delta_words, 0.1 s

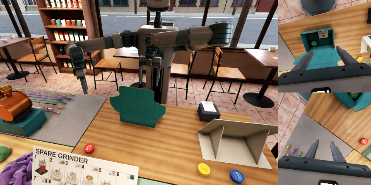R -370 545 847, 0 100 0, 27 0 -96, 49. L 56 476 820, -5 98 -17, 96 0 -27, 98. Base. Camera 756, 0 56 83, 100 1 0

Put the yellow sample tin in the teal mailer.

R right 0 tipaway 0 L right 38 up 48 near 25 tipaway 1 ccw 6 B500500500
